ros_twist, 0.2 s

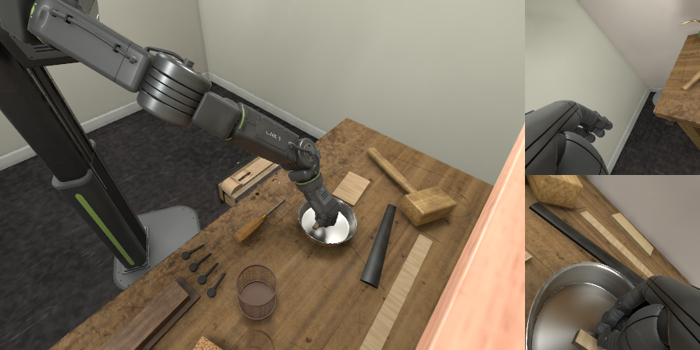R 572 -511 936, 0 0 -100, 50 -87 0, 0, tips 13 37 104, 21 44 106, 6 43 106, -9 34 55, -18 33 50. L 440 -25 1468, 0 0 -100, -100 0 0, 81, tips 13 10 103, 18 -89 104, 3 -90 105, -11 -90 102, -24 -88 86. Camera 298 -830 1518, 22 65 -73, 95 -31 1

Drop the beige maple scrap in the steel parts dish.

right_twist: {linear: {x: -0.001, y: 0.001, z: 0.004}, angular: {x: 0.00, y: 0.00, z: 0.00}}
right_gripper: {position: 0.000}
right_thumb: {thumb_x: 0.007, thumb_y: 0.047, thumb_z: -0.020}
right_index: {index_x: -0.007, index_y: -0.019, index_z: -0.010}
right_middle: {middle_x: -0.002, middle_y: -0.019, middle_z: -0.010}
right_ring: {ring_x: 0.000, ring_y: 0.000, ring_z: -0.010}
right_little: {little_x: -0.002, little_y: 0.001, little_z: -0.006}
left_twist: {linear: {x: 0.000, y: 0.000, z: 0.000}, angular: {x: 0.00, y: 0.00, z: 0.00}}
left_gripper: {position: 0.081}
left_thumb: {thumb_x: 0.000, thumb_y: 0.000, thumb_z: 0.000}
left_index: {index_x: 0.000, index_y: 0.000, index_z: 0.000}
left_middle: {middle_x: 0.000, middle_y: 0.000, middle_z: 0.000}
left_ring: {ring_x: 0.000, ring_y: 0.000, ring_z: 0.000}
left_little: {little_x: 0.000, little_y: 0.000, little_z: 0.000}
